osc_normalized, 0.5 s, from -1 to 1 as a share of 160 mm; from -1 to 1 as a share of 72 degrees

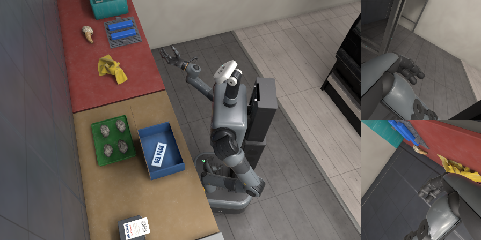R 435 -507 1025, 53 -20 82, 79 -25 -57, 75, tips 17 1 123, 28 92 125, 6 93 125, -13 40 67. L 67 26 534, -60 -66 -46, -77 63 10, 65, tips 17 -6 124, 27 -87 125, 6 -87 124, -13 -40 67. Base. Camera 178 909 2343, 7 -55 -83, -99 -10 -2

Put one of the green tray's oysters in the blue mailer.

[0.250, 0.168, -0.131, 0.409, -0.090, 0.070, -0.57, 0.000, 0.000, 0.000, 0.000, 0.000, 0.000, 0.000, 0.000, 0.000, 0.000, 0.000, 0.000, 0.000, 0.000, 0.000, 0.000, 0.000, 0.000, -0.37, 0.000, 0.000, 0.000, 0.000, 0.000, 0.000, 0.000, 0.000, 0.000, 0.000, 0.000, 0.000, 0.000, 0.000, 0.000]
